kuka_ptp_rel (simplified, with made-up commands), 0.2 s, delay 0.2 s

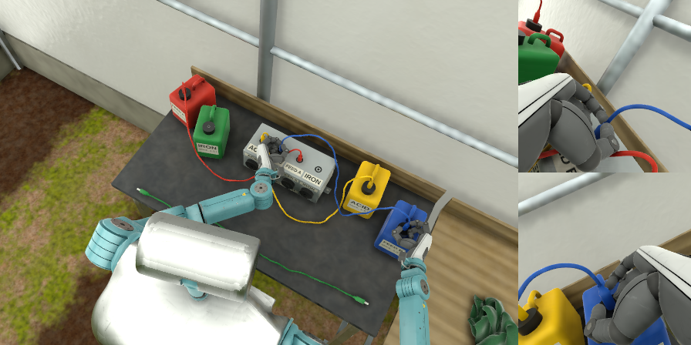R joints 23 59 -38 91 13 -8 122, 576 -341 981, 55 72 -42, 81 -59 3, 15, tips 17 26 107, 17 68 107, 7 43 74. L joints 34 4 -45 71 -52 -61 162, 647 108 962, 91 -30 -28, -31 -95 0, 0, tips 18 -38 106, 19 -52 108, 7 -45 64. Torso joints 379. Base. Camera -94 -188 2305, 40 21 -89, 50 -86 3

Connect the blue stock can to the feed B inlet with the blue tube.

R: PTP_REL {A1 0.10, A2 0.00, A3 -0.09, A4 -0.03, A5 0.04, A6 -0.02, A7 -0.01}
R: GRIP(14.3)
L: PTP_REL {A1 -0.11, A2 -0.14, A3 -0.08, A4 -0.70, A5 -0.46, A6 0.30, A7 0.70}
L: GRIP(0.5)
